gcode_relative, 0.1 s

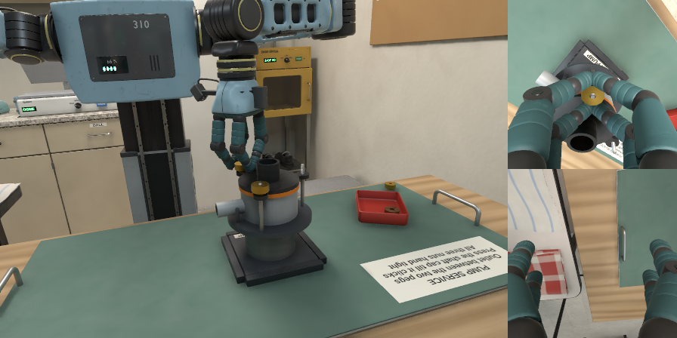R 470 -234 243, 0 0 -100, 0 100 0, 112, tips 19 -66 131, 19 66 131, -19 66 131, -19 -66 131. L 454 207 156, 0 0 -100, -74 67 0, 0, tips 19 5 129, 19 -6 130, -19 -5 130, -19 5 130. Base. Camera 966 146 322, -93 15 -33, 17 98 -4

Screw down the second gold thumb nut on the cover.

T2 G91 G1 X0.0 Y0.0 Z0.0 A0.0 B0.0 C0.0 S11.2
T2 M100 (thumb) 0.0 0.9 0.5
T2 M100 (index) 0.0 -1.0 0.5
T2 M100 (middle) 0.0 -1.4 0.2
T2 M100 (ring) 0.0 1.2 0.2
